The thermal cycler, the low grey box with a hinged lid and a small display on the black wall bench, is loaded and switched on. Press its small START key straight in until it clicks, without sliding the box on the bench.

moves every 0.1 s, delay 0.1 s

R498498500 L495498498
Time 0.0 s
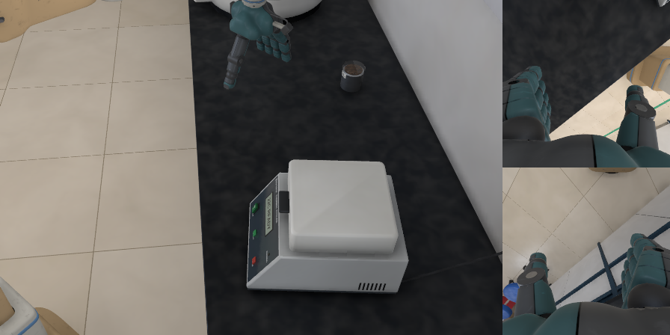C546 R413745274500600500563500578156t500404681i543593684m514593684r486593684l457593684e343681320 L504714557500600501438500422156t500597680i543407683m514407683r486407683l457407683e423639534

Lt500490505i500505502m500505502r500505502l500505502
L496497500t500459513i500517507m500517507r500517507l500517507
L496497500t500415511i500553514m500553514r500553514l500553514
Lt500381492i500568511m500568511r500568511l500568511
Lt500385475i500563505m500563505r500563505l500563505
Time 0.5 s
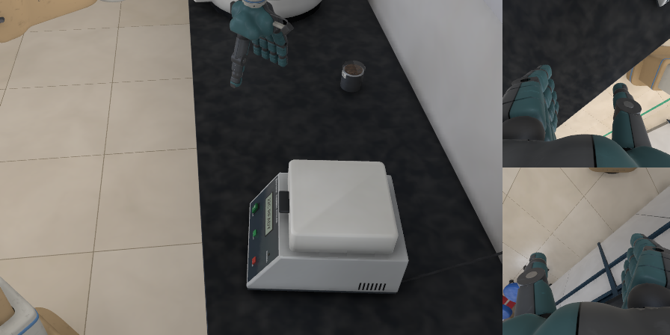C546 R413745274500600500563500578156t500404681i543593684m514593684r486593684l457593684e344681320 L504714557500600501437500422096t500556693i543434694m514434694r486434694l457434694e424640534

Li500538499m500538499r500538499l500538499
Li500512499m500512499r500512499l500512499
Lt500475486i500506499m500501500r500501500l500506499
Lt500483489i500516491m500518491r500518491l500516491
Lt500500494i500519472m500520474r500520474l500519473
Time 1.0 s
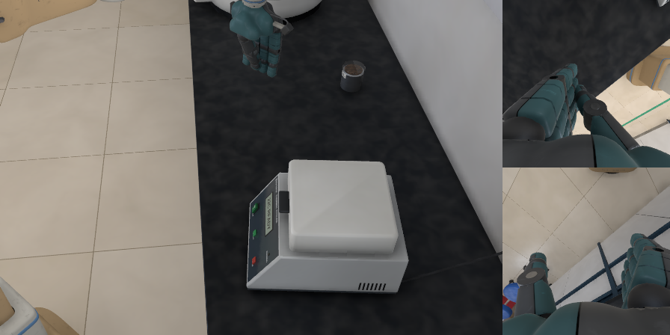C546 R413745274500600500563500578156t500404681i543593684m514593684r486593684l457593684e344681320 L504714557500600501437500422000t500484683i543472697m514472697r486472697l457472697e424640534

Lt500512497i500520454m500517454r500517454l500520454
Lt500516496i500515453m500513454r500513454l500515453
Lt500520500i500520464
Lt500521506i500518477m500515478r500515478l500520473
Lt500508501
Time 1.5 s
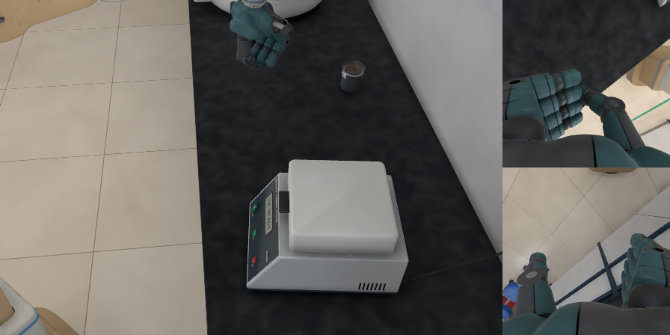C546 R413745274500600500563500578156t500404681i543593684m514593684r486593684l457593684e344681320 L504714557500600501437500422000t500496678i543486654m514486654r486486654l457486654e424640534

Lt500505501i500503494m500501495r500501495l500503494
L497501491501501499500t500503501
L499507479501502498500t500501501m500502496r500502496
L500512469502503498500i500502498l500502498
L499516459502503497500
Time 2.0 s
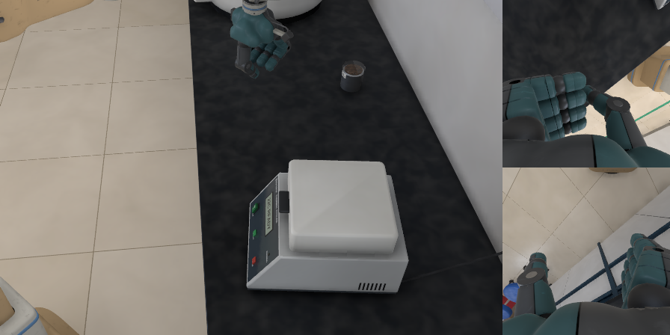C546 R413745274500600500563500578156t500404681i543593684m514593684r486593684l457593684e344681320 L505717551501600502436502423000t500502679i543489646m514489646r486489646l457489646e422639535

L498517455501504496500t500499501
L495516455501504495500
L493515455501504494500
L491514455500504494500t500499500m500501500r500501500
L489514454500505493500t500499500
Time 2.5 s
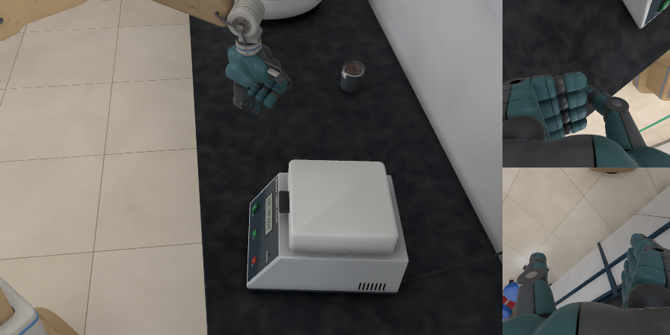C546 R413745274500600500562500578156t500404681i543593684m514593684r486593684l457593684e344681320 L505728526510599506431511429000t500501680i543490646m514490646r486490646l457490646e418640538

L487513455500505492500
L485511456499505492500
L483510456498505492500
L481511456497505491500
L481511456497505490500
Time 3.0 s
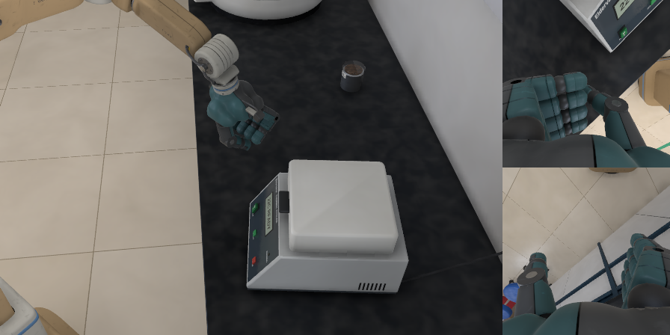C546 R413745274500600500563500578156t500404681i543593684m514593684r486593684l457593684e344681320 L498736501525597504426521436000t500500680i543491645m514491645r486491645l457491645e415644541

L483512457496505489500
L485513457495506488500
L485513457494506487500
L484511458494505486500
L483508462495504487500
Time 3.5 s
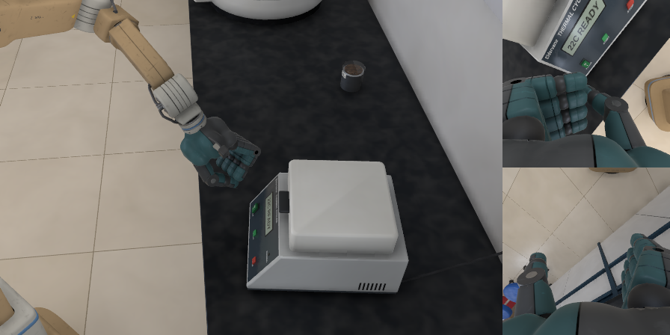C546 R413745274500600500563500578156t500404681i543593684m514593684r486593684l457593684e344681320 L490744476546589492426533441000t500500680i543491645m514491645r486491645l457491645e406663541

L485505470496504489500
L489502479496503493500
L493501488497502496500
L496500494499501497500
L497499497
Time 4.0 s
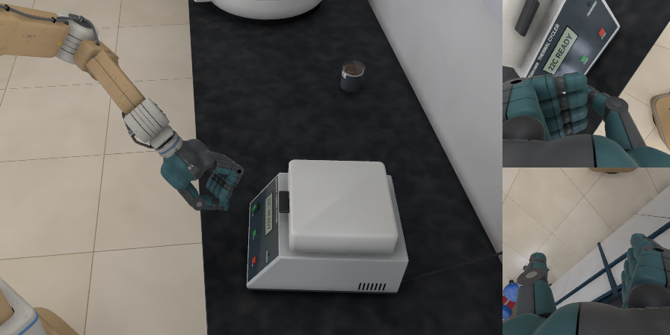C546 R413745274500600500563500578156t500404681i543593684m514593684r486593684l457593684e344681320 L485747463558580484429541443000t500500680i543491645m514491645r486491645l457491645e393682537

hold
hold
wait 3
L497497501
hold
L498497500
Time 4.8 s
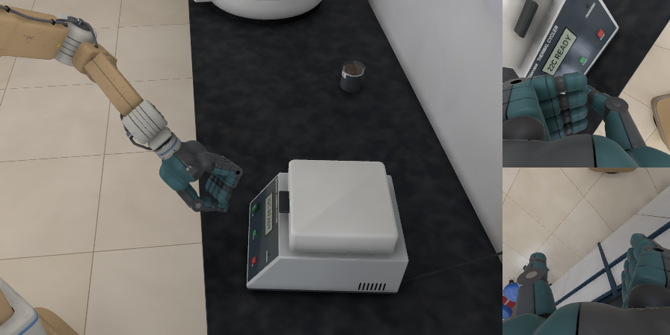C546 R413745274500600500563500578156t500404681i543593684m514593684r486593684l457593684e344681320 L485747463559579484429541443000t500500680i543491645m514491645r486491645l457491645e392684536

hold
hold
L505501490
L512505481
L518509478
L521511480
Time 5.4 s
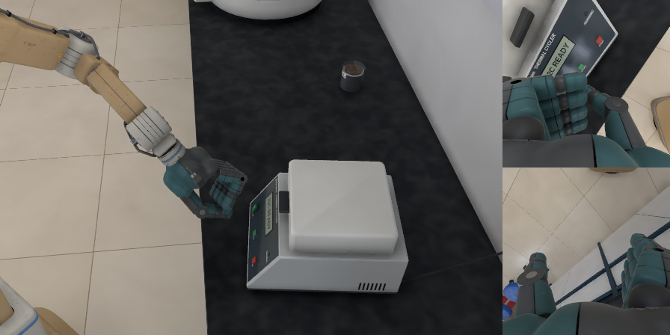C546 R413745274500600500563500578156t500404681i543593684m514593684r486593684l457593684e344681320 L488749457558580484429541443000t500500680i543491645m514491645r486491645l457491645e393690531

L520510487
R497498502 L518509493
L513506498
L508504500
L506502501
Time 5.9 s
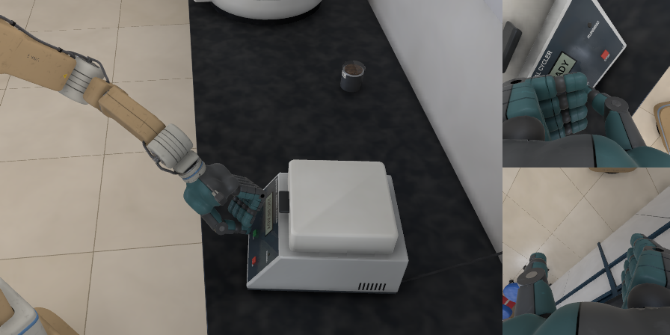C546 R413745274500600500562500578156t500404681i543593684m514593684r486593684l457593684e343682321 L499755452558580484429541443000t500500680i543491645m514491645r486491645l457491645e398699519

L504501500
L503500500
L503500500
hold
hold
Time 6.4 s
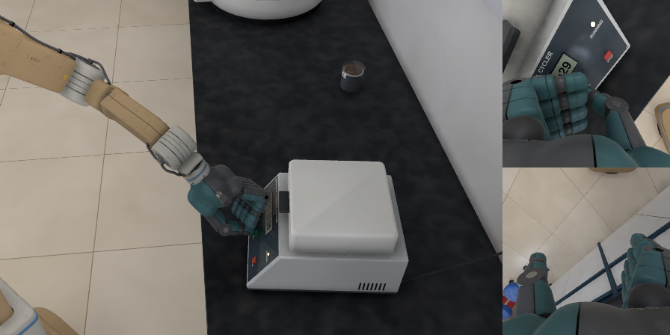C546 R413745274500600500563500578156t500404681i543593684m514593684r486593684l457593684e344682320 L500756452558580484429541443000t500500680i543491645m514491645r486491645l457491645e399699517

L493494500
L483486501
L472475503
L464467505
L462464506
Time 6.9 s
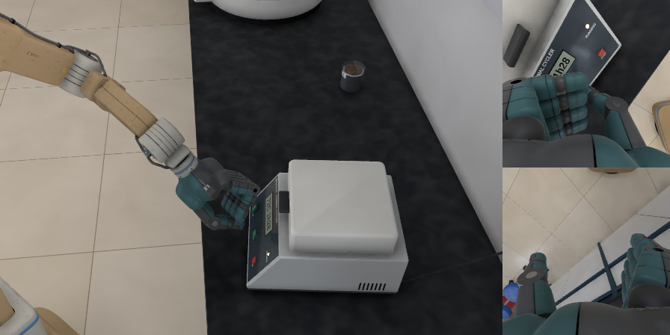C546 R414745274500600500562500578156t500404681i543593684m514593684r486593684l457593684e344681320 L492749453559579484429541443000t500500680i543491645m514491645r486491645l457491645e396696522

L463464507
R499499500 L465464507
L467465506
L474473504
L482483503
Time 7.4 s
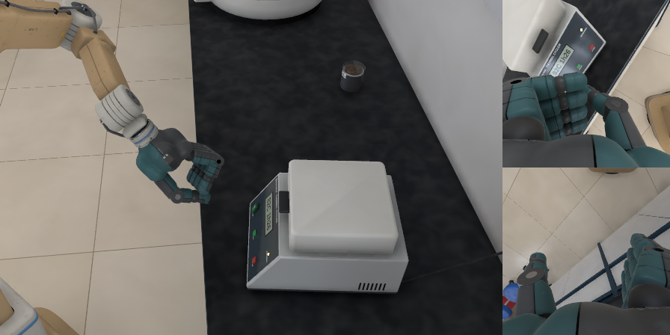C546 R413745274500600500563500578156t500404681i543593684m514593684r486593684l457593684e344681320 L474730456559579484429541443000t500500680i543491645m514491645r486491645l457491645e396676539

L491491502
hold
hold
hold
Li500500501l500500501
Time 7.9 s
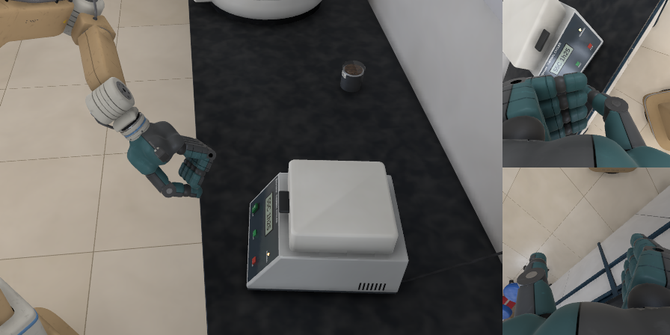C546 R413745274500600500563500578156t500404681i543593684m514593684r486593684l457593684e344681320 L471728456559579484429541443000t500500680i543491645m514491645r486491645l457491645e399668543

Lt500514506i500492513m500492513r500492513l500492513
Lt500541511i500468533m500468533r500468533l500468533
Lt500571508i500436539m500436539r500436539l500436539
Lt500581499i500425526m500425526r500425526l500425526
Lt500561495
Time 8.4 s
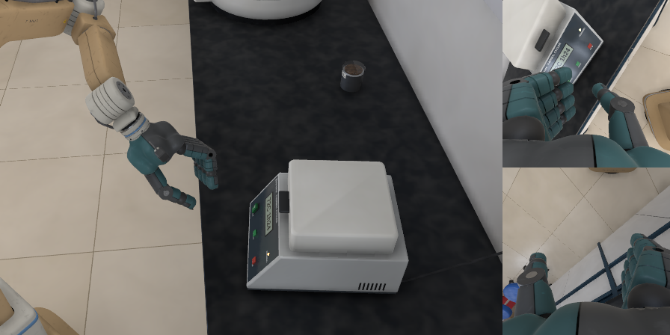C546 R413745274500600500562500578156t500404681i543593684m514593684r486593684l457593684e344681320 L471728456559579484429541443061t500538691i543451682m514451682r486451682l457451682e399668543

Lt500541491
Lt500527490i500489497m500489497r500489497l500489497
Lt500517493
hold
Li500499500m500499500r500499500l500499500
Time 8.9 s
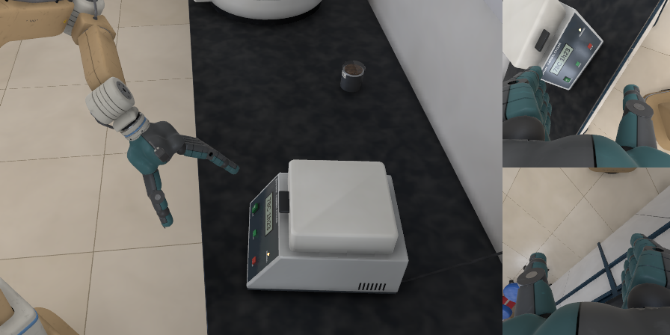C546 R413745274500600500563500578156t500404681i543593684m514593684r486593684l457593684e344681320 L471728456559579484429541443156t500593682i543408683m514408683r486408683l457408683e399668543

Li500499500m500499500r500499500l500499500
hold
hold
hold
hold
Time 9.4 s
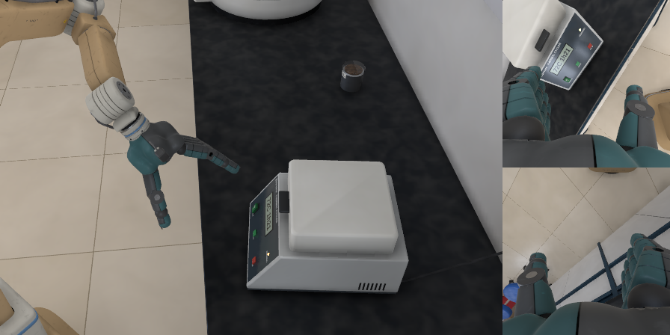C546 R413745274500600500563500578156t500404681i543593684m514593684r486593684l457593684e344681320 L471728456559579484429541443156t500596681i543407683m514407683r486407683l457407683e399668543

hold
hold
hold
hold
hold
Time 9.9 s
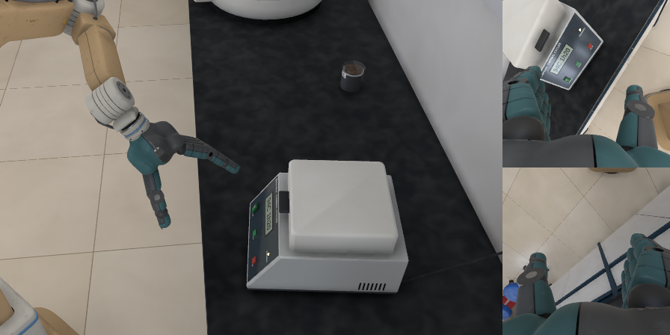C546 R413745274500600500563500578156t500404681i543593684m514593684r486593684l457593684e344681320 L471728456559579484429541443156t500596681i543406683m514406683r486406683l457406683e399668543

done
